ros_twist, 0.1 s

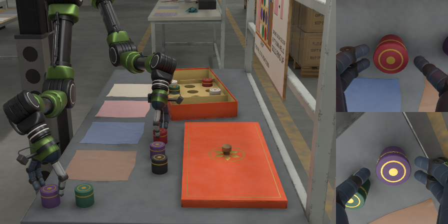R 179 -769 855, 0 0 -100, -90 43 0, 64, tips 0 -41 145, 12 40 146, -12 41 147. L 430 -320 856, 0 0 -100, -9 -100 0, 64, tips 0 41 145, 12 -40 146, -12 -40 146. Base. Camera 656 -1844 1480, -12 93 -34, 99 12 -2

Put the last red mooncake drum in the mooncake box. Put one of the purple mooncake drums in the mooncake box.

right_twist: {linear: {x: 0.007, y: -0.003, z: -0.020}, angular: {x: 0.00, y: 0.00, z: 0.00}}
right_gripper: {position: 0.066}
right_thumb: {thumb_x: 0.000, thumb_y: 0.000, thumb_z: 0.000}
right_index: {index_x: 0.000, index_y: 0.000, index_z: 0.000}
right_middle: {middle_x: 0.000, middle_y: 0.011, middle_z: 0.000}
left_twist: {linear: {x: -0.001, y: -0.004, z: -0.015}, angular: {x: 0.00, y: 0.00, z: 0.00}}
left_gripper: {position: 0.066}
left_thumb: {thumb_x: 0.000, thumb_y: 0.000, thumb_z: 0.000}
left_index: {index_x: 0.000, index_y: 0.000, index_z: 0.000}
left_middle: {middle_x: 0.000, middle_y: 0.000, middle_z: 0.000}
cmd_vel: {linear: {x: 0.000, y: 0.000}, angular: {z: 0.00}}
